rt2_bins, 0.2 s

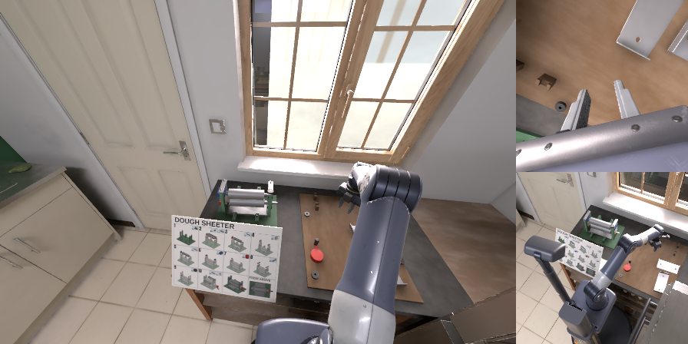R 619 -200 147, 0 1 -100, -70 -72 -1, 37. Base. Camera 28 162 798, 78 8 -61, 10 -99 0

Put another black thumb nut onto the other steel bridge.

0 109 88 116 129 128 156 170 128 128 128
